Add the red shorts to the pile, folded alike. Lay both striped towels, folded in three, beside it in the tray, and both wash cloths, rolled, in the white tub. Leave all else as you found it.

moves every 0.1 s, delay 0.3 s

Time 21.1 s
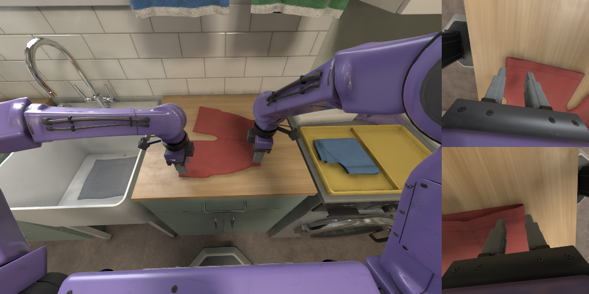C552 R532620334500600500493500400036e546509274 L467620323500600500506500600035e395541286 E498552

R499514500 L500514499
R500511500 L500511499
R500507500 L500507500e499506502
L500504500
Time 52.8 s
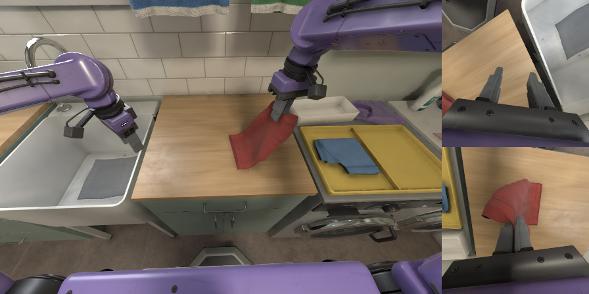C552 R544574340495600500408495461007e569502260 L432593327500600500420500560045e383529259 E498552

R544484494500479498500e558521498
R546487494500478499500e555525498
R549488494500478499500e553528497
R552489494500478499500e549530496
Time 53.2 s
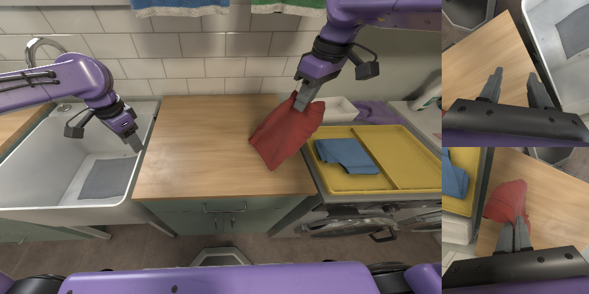C552 R558564338499600500421500438007e587506258 L432593327500600500420500560045e383529259 E498552

R555490494500478499500e545531496
R557492494500478500500e540532496
R557494495500477500500e537534497
R557495495500477500500e535538500
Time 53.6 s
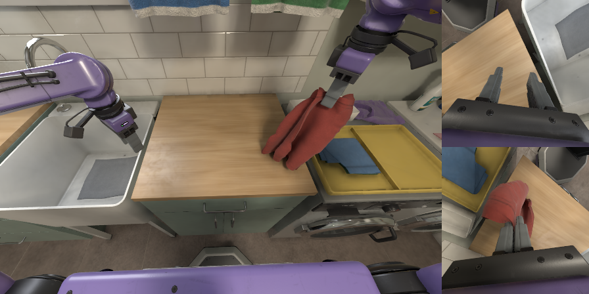C552 R573561336500600500437500423007e604516257 L432593327500600500420500560045e383529259 E498552

R557496496499478499500e531538502
R556498497500479499500
R555499498500481499500
R553500498500483499500
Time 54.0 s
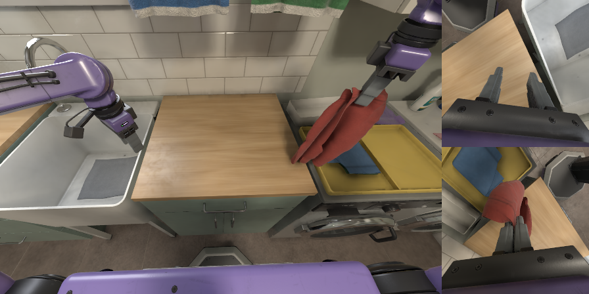C552 R592559334499600501459500409007e616528257 L432593327500600500420500560045e383529259 E498552

R553499498500484499500
R553499498500485499500
R553500499500485500500
R552500500499485500500
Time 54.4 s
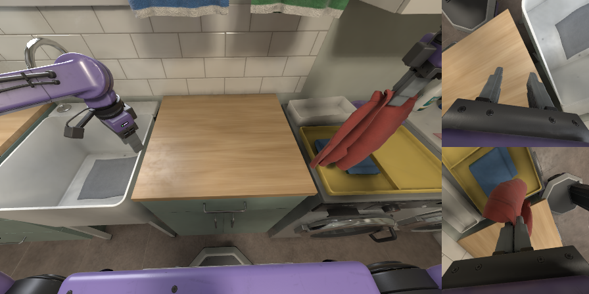C552 R612558334500600501481500402007e621535256 L432593327500600500420500560045e383529259 E498552

R545500501499487500500
R536499501500490499500
R521499501500494499500
R510499500
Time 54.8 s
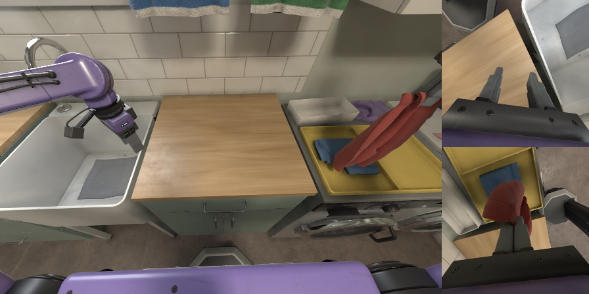C552 R630559334499600500498500400007e622538257 L432593327500600500420500560045e382529259 E498552

hold
hold
hold
hold
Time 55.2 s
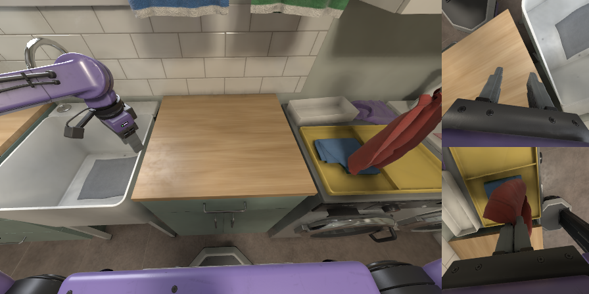C552 R635559334500600500503500400007e622538259 L432593327500600500420500560045e383529259 E498552

hold
hold
hold
hold
